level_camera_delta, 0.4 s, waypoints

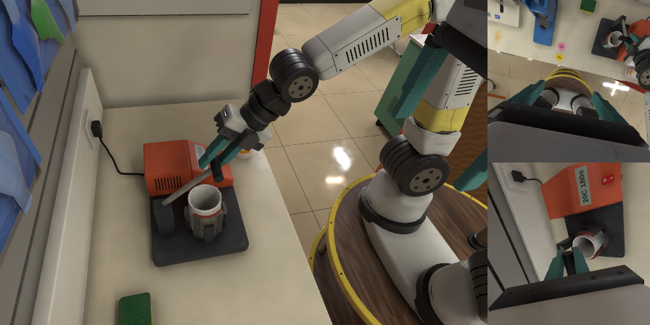R -32 507 456, -57 81 -14, 79 58 19, 22. L 244 228 263, 0 100 0, -24 0 97, 110. Camera 739, 6 73 68, 100 -9 0

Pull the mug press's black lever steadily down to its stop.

R514520504500500499496 L500500500500500500500
